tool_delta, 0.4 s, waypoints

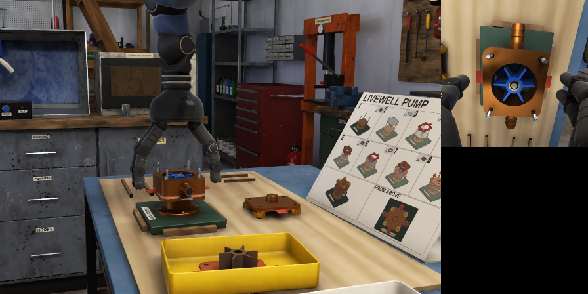R -86 231 1036, 1 100 -7, -94 -1 -34, 142, tips 0 -83 177, 15 81 178, -15 81 178. Base. Camera 331, 0 16 99, 100 -1 0

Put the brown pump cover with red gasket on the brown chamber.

R504501449502492500501t500500500i500500500m500500500 B500500500
